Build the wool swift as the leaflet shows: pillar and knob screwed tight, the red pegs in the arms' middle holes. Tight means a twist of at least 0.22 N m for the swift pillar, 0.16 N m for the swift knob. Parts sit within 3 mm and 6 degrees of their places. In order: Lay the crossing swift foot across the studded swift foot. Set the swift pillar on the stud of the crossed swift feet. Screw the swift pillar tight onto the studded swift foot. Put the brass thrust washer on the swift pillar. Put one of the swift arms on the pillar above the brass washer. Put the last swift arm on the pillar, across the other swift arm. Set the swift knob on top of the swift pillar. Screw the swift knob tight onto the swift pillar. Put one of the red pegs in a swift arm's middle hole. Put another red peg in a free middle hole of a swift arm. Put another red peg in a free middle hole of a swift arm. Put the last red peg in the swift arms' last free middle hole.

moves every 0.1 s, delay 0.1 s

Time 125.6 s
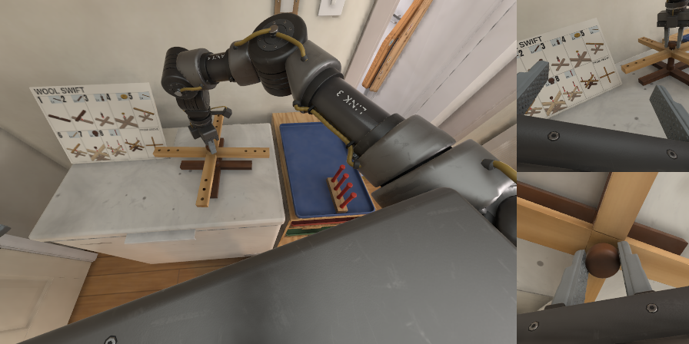C557 R454627361500600501545501411033e508539340 L356584284536508593584541464110e370602174 E481557

R500500499500556500500e501501501
R500500500500556501500e500501500
R500500500500556501500e499499499
R500500500500556501500
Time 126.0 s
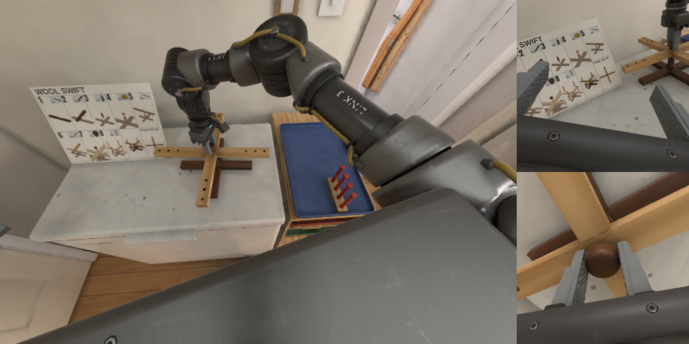C557 R454627361500600501465501406033e508539340 L356584284536508593584541464110e370602174 E481557

R500500500500556501500e500502500
R500500500499552501500
R500500500499533501500
R500500500500513500500
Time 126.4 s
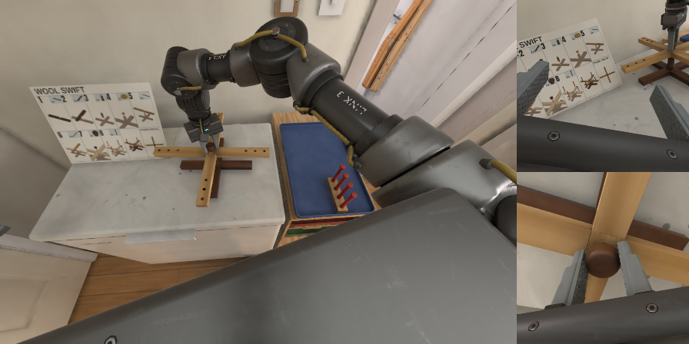C557 R454627361500600501410500457033e509540340 L356584284536508593584541464110e370602174 E481557

R500500500500502500500
hold
R500500500500496500515
R500500500500475500508e498492498
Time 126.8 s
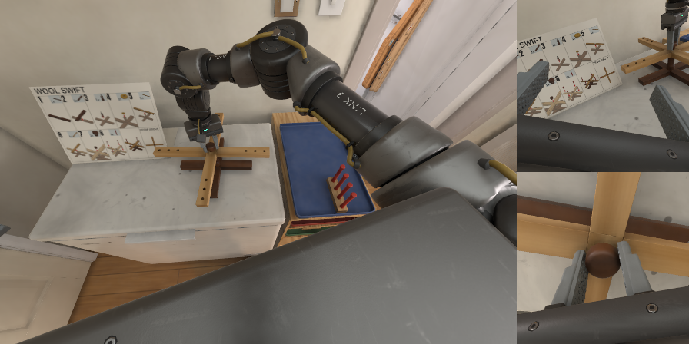C557 R454627361500600501408500461033e509541340 L356584284536508593584541464110e370602174 E481557

R500500500500453500500
R501499500500442500500
R500500500500441500500
R500499500500440500500e496483495
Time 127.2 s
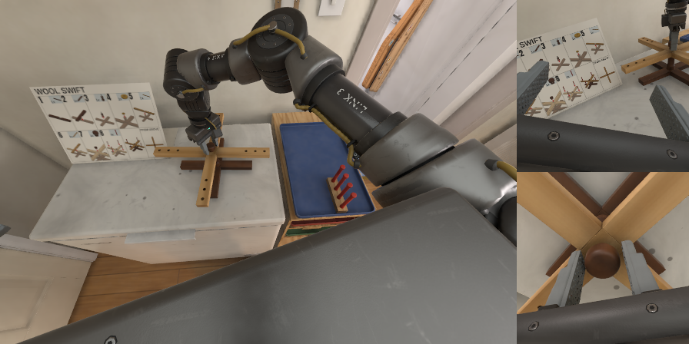C557 R454627361499600501454500411041e508537339 L356584284536508593584541464110e370602174 E481557

R500500500500440499500e496487495
R501499500500440499500e498496498
R501500500500441500500e500500500
R500500500500440500500e501499500
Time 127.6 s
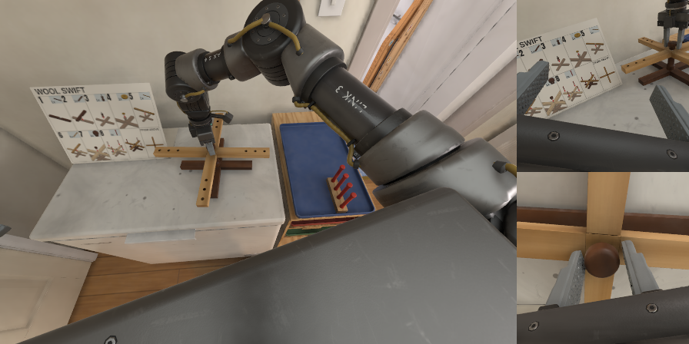C557 R454627361500600500540500408041e507533338 L356584284536508593584541464110e370602174 E481557

R500500500500440500500e501499500
R500499500500440500500e500499500
R500500500500441500500e500500500
R500500500500440500500e498500499
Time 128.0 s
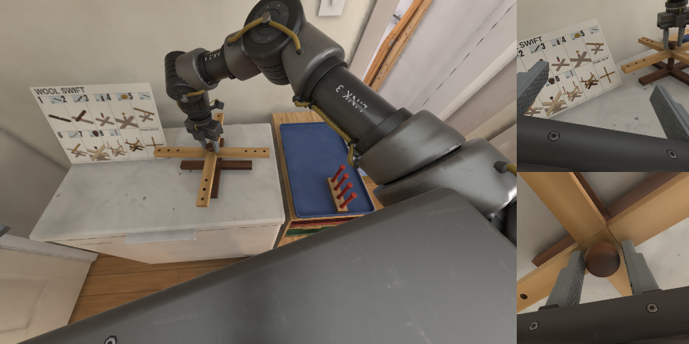C557 R454627361500600500597500474041e507532338 L356584284536508593584541464110e370602174 E481557

R500500500501440500500e500500500
R501500501501439500500e500499500
R501500500500441499500e500501500
R500499500500441499500e500501500
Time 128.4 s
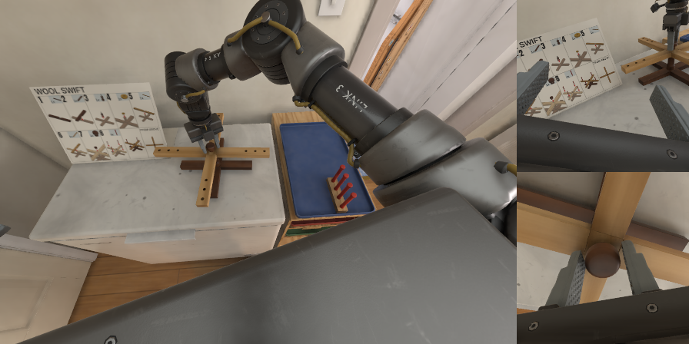C557 R454627361500600501581499559041e507532338 L356584284536508593584541464110e370602174 E481557

R500500500500440500500e501501501
R500500500500441500500e501501501
R500500500500440500500e500500500
R501500500500439499500e501499500
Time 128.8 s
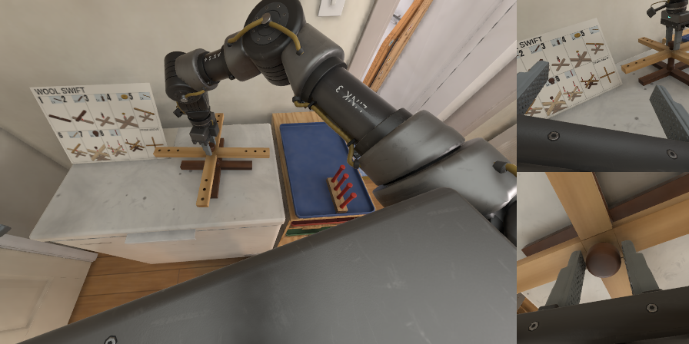C557 R454627361500600501506499600041e507533338 L356584284536508593584541464110e370602174 E481557

R501500500500439499500e500500500
R500500500500440500500e500499500
R500500500500440500500
R500499500500440500500
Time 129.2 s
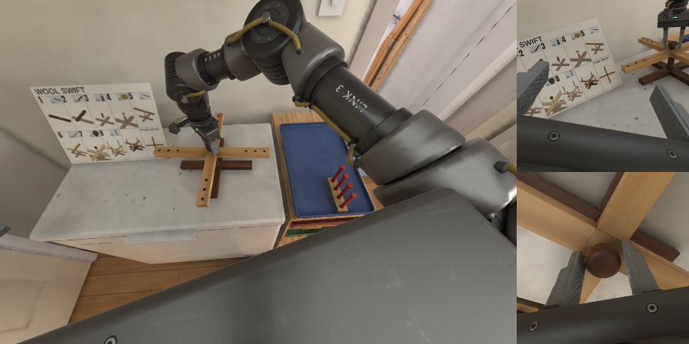C557 R454627361500600501426499567041e507532338 L356584284536508593584541464110e370602174 E481557

R500500499500444499500
R500500499500465500500
R500499500500487500500
hold
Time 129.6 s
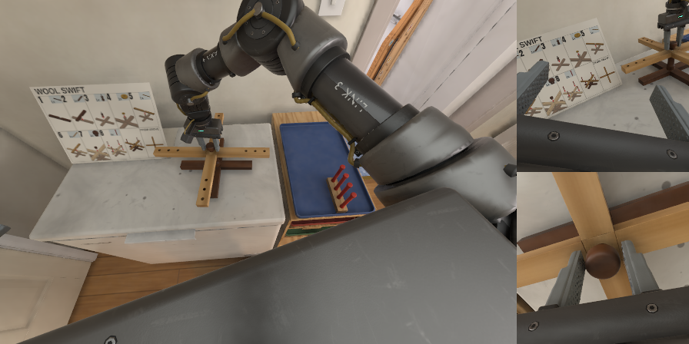C557 R454627361500600501400499508041e505527336 L356584284536508593584541464110e370602174 E481557

hold
R501501500500524500489
R500500500500547501500
R500500500500555501500
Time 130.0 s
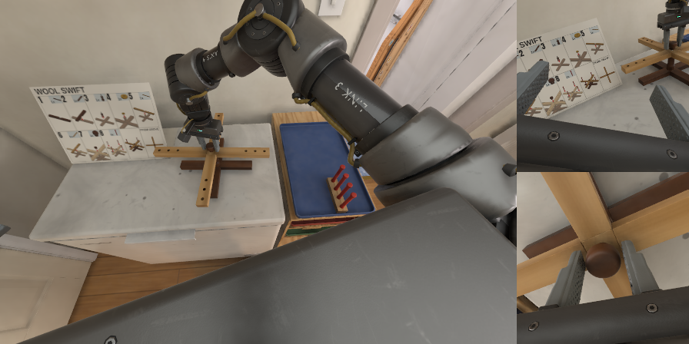C557 R454627361500600501405500531041e505528336 L356584284536508593584541464110e370602174 E481557

R501500500500555500500
R501500500500555500500
R500500500500555500500
R500500500500556500500
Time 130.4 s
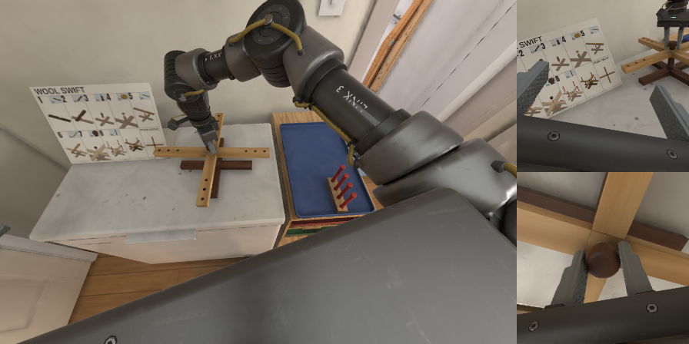C557 R454627361500600501458499591033e507534338 L356584284536508593584541464110e370602174 E481557

R501500500500556501500
R501500500500556501496e503509503
R501500500500555500500e501503501
R501500499500555500500e500500500
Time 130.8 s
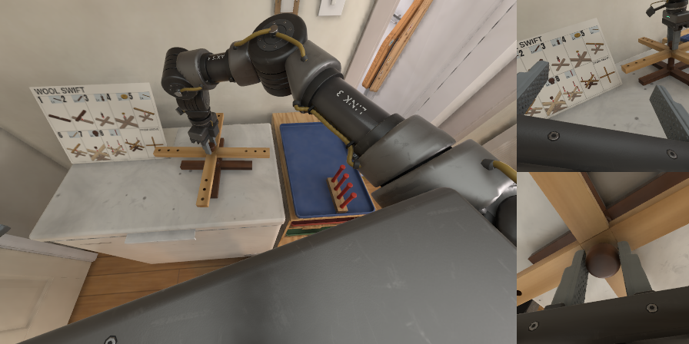C557 R454627361500600501539499592033e508539339 L356584284536508593584541464110e370602174 E481557

R500500499500555500500e500499500
R500500499500555500500e500499500
R500500499500556501500e500500500
R500500499500556501500
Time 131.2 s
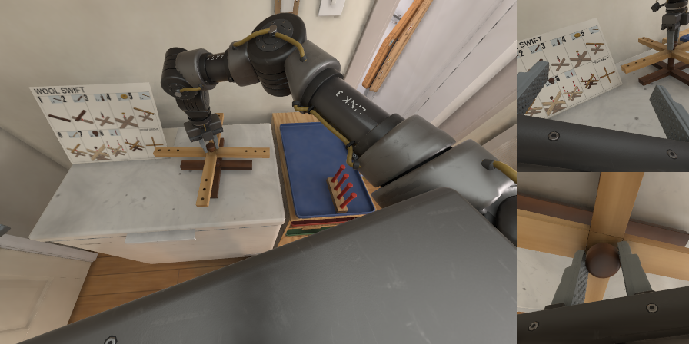C557 R454627361500600501594499534033e508539339 L356584284536508593584541464110e370602174 E481557

R500500499499556501500e500503500
R500500499499555501500e499499499
R500500499500555500500e500498500
R500500499500555500500e500500500
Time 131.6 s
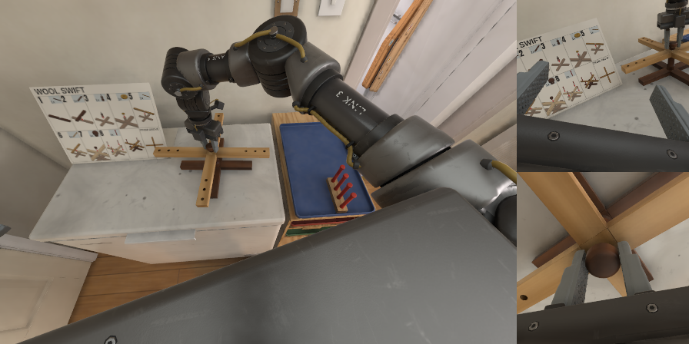C557 R454628361500600500589500454033e508540340 L356584284536508593584541464110e370602174 E481557

R500500499500556501500e502500501
R500500499500555501500e502499501
R500500500500556501500e500500500
R500500500500556501500e500501500
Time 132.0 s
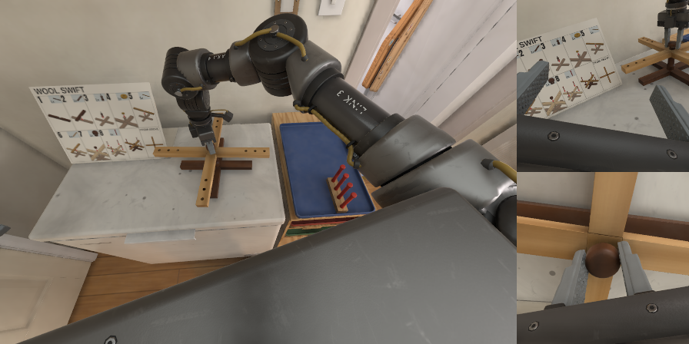C557 R454627361500600501526501404033e508539340 L356584284536508593584541464110e370602174 E481557

R500500500500557501500e500502500
R500500500500556501500e499500499
R500500500500556501500e499499499
R500500500500556501500e500503500
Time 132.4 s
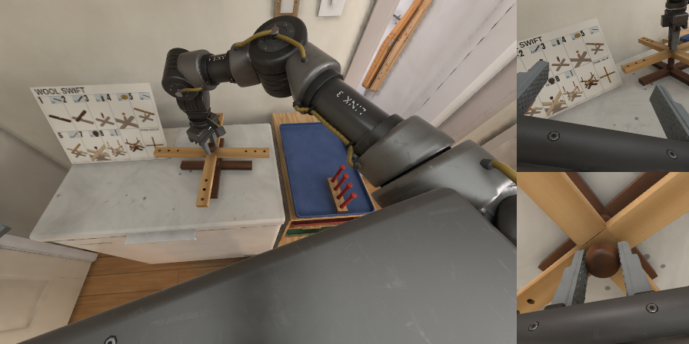C557 R454628361500600501446501416033e508539340 L356584284536508593584541464110e370602174 E481557

R500500500499552501500
R500500500499533501500
R500500500500512500500
hold
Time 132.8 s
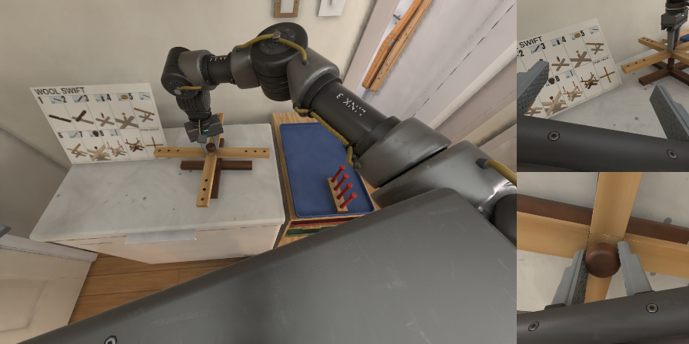C557 R454628361500600501408500461033e509542340 L356584284536508593584541464110e370602174 E481557

hold
R500500500500475500514
R500500500500450500508e499486498
R500500500500440500500
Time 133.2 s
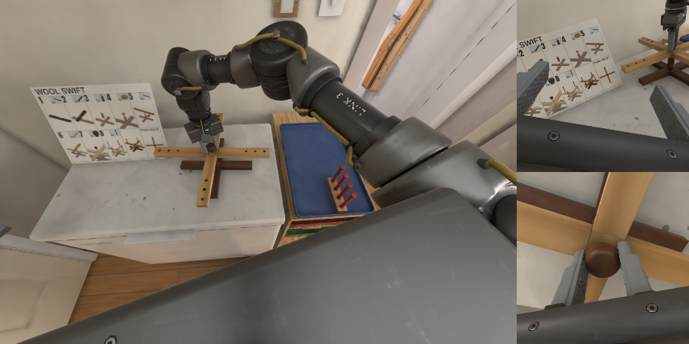C557 R454628361499600501420500440033e509541340 L356584284536508593584541464110e370602174 E481557

R500500500500440499500
R500500500500440499500
R500500500500440500500
R501499500500440500500
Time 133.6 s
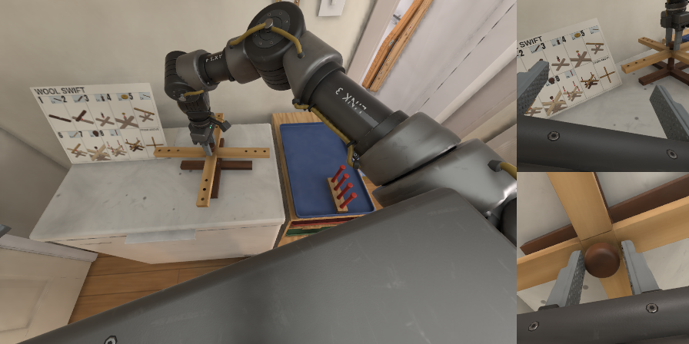C557 R454628361500600500497500400041e507535339 L356584284536508593584541464110e370602174 E481557

R501499500500441500500e499494498
R500500500500440500500e500501500
R500501500500440500500e501502501
R500500500500440500500e500500500
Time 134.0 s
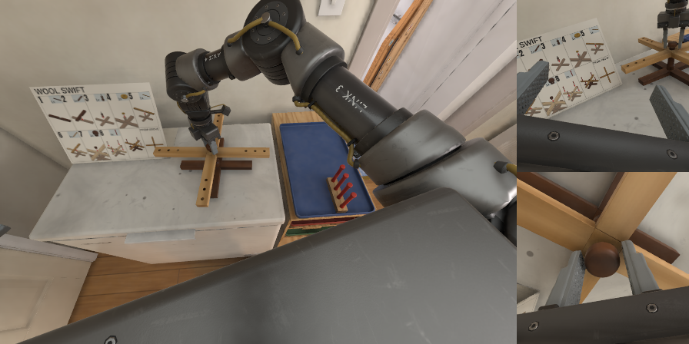C557 R454628361500600500575500434041e507532338 L356584284536508593584541464110e370602174 E481557

R501499500501440500500e499501500
R501499500501440500500e499501500
R500500500500440499500e500502500
R500500500500440499500e499500499
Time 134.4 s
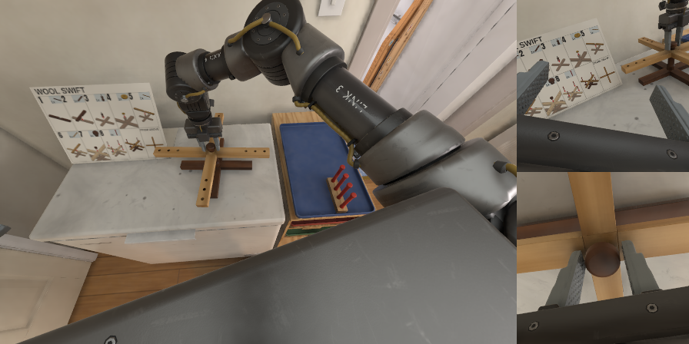C557 R454628361500600500598500518041e507533338 L356584284536508593584541464110e370602174 E481557

R500500500500441500500e500499500
R500500500500441500500e500499500
R501500500500441500500e500499500
R501500500500441500500e500499500
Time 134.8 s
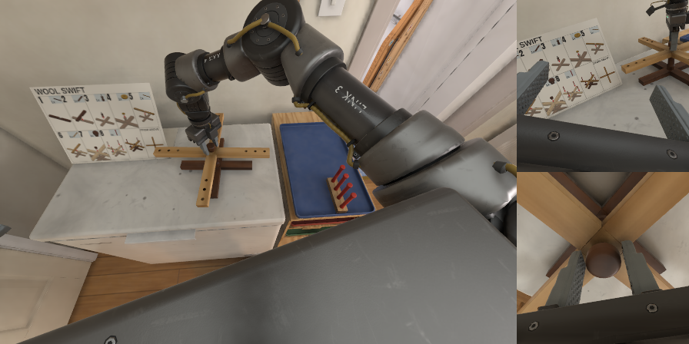C557 R454628361500600501548499588041e506533338 L356584284536508593584541464110e370602174 E481557

R500500500500440500500e500500500
R500500500500440500500e500500500
R500499500500441500500e500499500
R501500500500440499500e500500500
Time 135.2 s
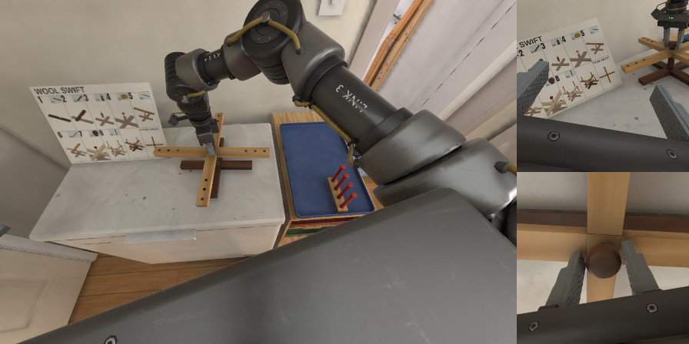C557 R454627361500600501462499592041e507532338 L356584284536508593584541464110e370602174 E481557

R501500500500440499500e499499499
R500500500500441500500
R500500500500443500500
R500500500500465500500
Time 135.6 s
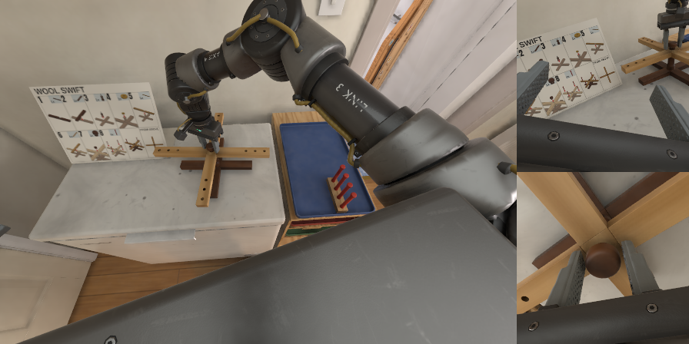C557 R454628361500600501404499529041e506531337 L356584284536508593584541464110e370602174 E481557

R500500499500487500500
hold
hold
R500499501500523500489
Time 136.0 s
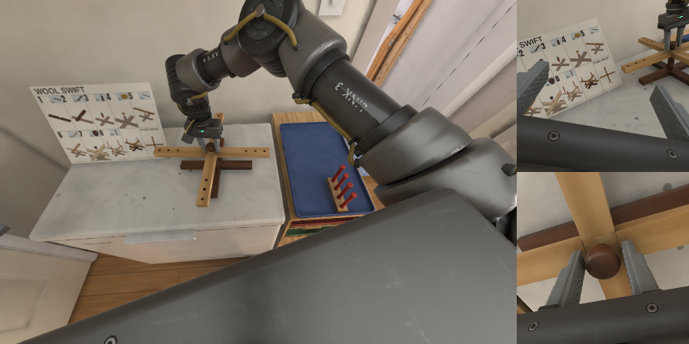C557 R454628361500600501400500508041e506528336 L356584284536508593584541464110e370602174 E481557

R500499501500546500500
R501500500500554500500
R501501500500554501500
R500501500500554501500
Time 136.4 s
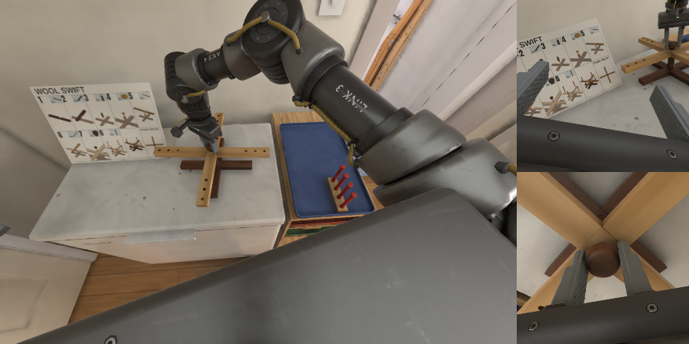C557 R454627361500600501424499565033e507532337 L356584284536508593584541464110e370602174 E481557

R500501500500554500500
R500500500500554500496
R500500500500555500500
R500501500500554501500e502506502
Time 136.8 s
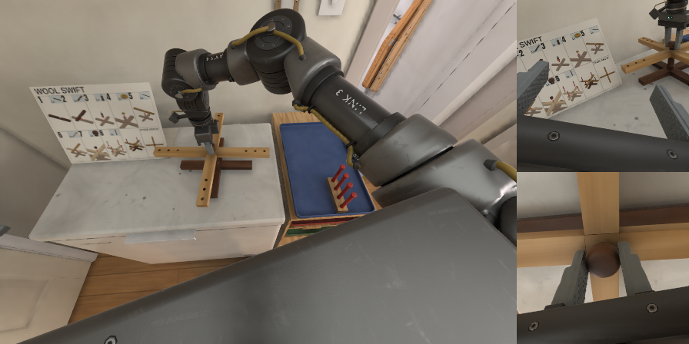C557 R454627361500600501495499600033e508537339 L356584284536508593584541464110e370602174 E481557

R500501500500553501500e501501501
R500501500500554500500e501500501
R500501500500554500500e500500500
R500501500500554500500e500500500
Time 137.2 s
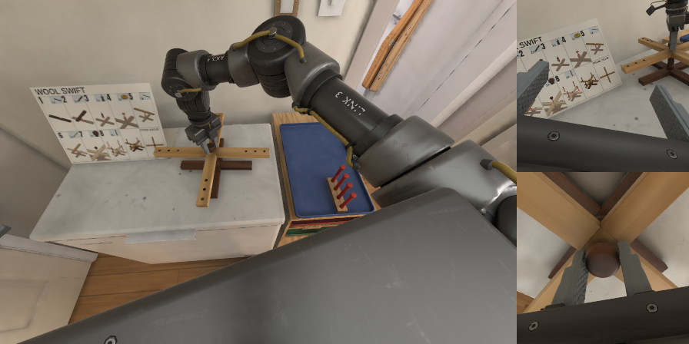C557 R453628361500600501568499573033e508539340 L356584284536508593584541464110e370602174 E481557

R500501500500554500500e501501501
R500501500500554501500e500502500
R500500500500554501500e500501500
R500500500500554501500e502499501
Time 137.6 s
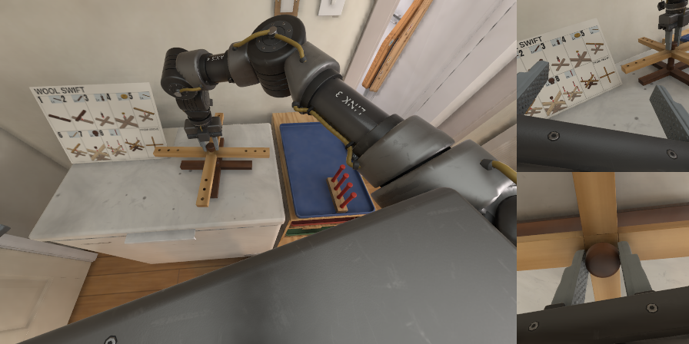C557 R454628361500600501600500502033e508539339 L356584284536508593584541464110e370602174 E481557

R500500500500555501500e502499501
R500500500500555501500e502500501
R500500500500554501500e500501500
R500500500500553500500e501500501
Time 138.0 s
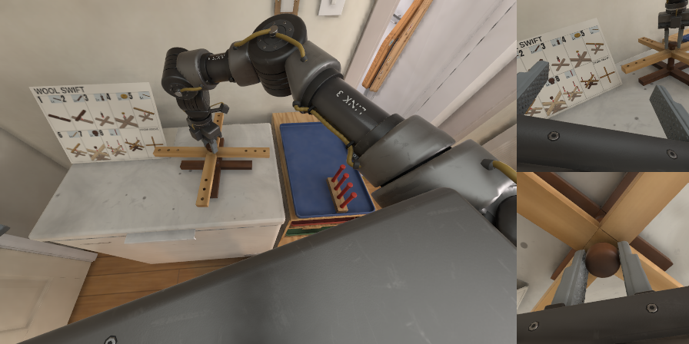C557 R454627361500600500570500429033e508539340 L356583284536508593584541464110e370602174 E481557

R500500500500554500500e501500501
R500500500500554501500e502501501
R500500500500554501500e503500502
R500500500500554500500e501500501
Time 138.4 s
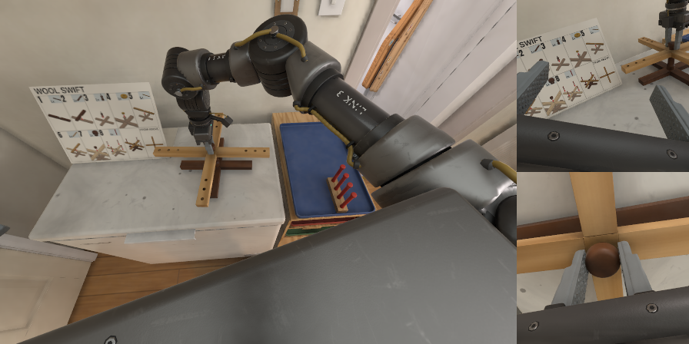C557 R454627361499600500497500400033e508539340 L356583284536508593584541464110e370602174 E481557

R500500500500550500500e499502500
R500500500500532500500
hold
hold
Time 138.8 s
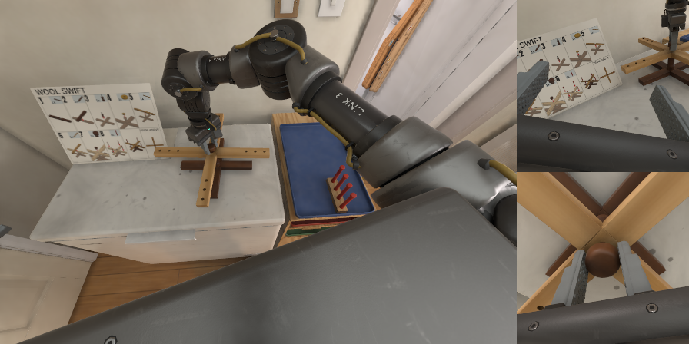C557 R454628361500600501443500418033e508541340 L356584284536508593584541464110e370602174 E481557

hold
R500500500500476500515
R500500500500453500508e499488498
R500500500500444500500
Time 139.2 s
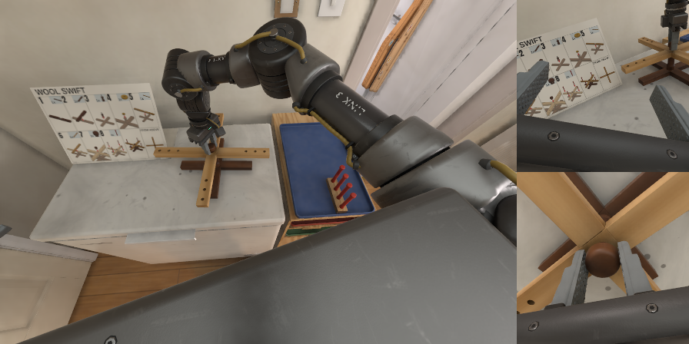C557 R453628361500600501463500407033e508540340 L356584284536508593584541464110e370602174 E481557

R500500500500442500500
R500500499500441500500
R501500499500442500500
R501499500500443499500e499495498
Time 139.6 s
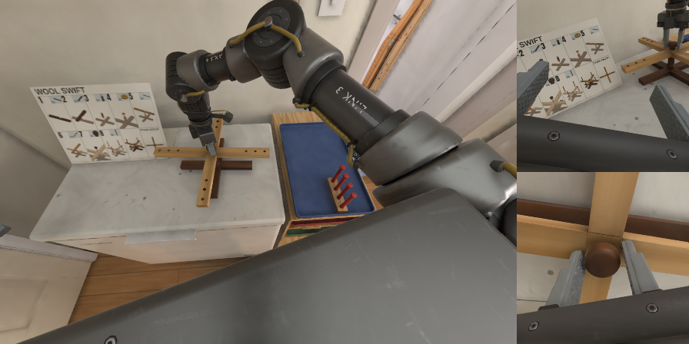C557 R454628361500600500547500412041e507534338 L356584284536508593584541464110e370602174 E481557

R501499501501443499500e498501499
R500500500500443500500e500500500
R500500500500443500500e499498499
R500500500500443500500e499498499
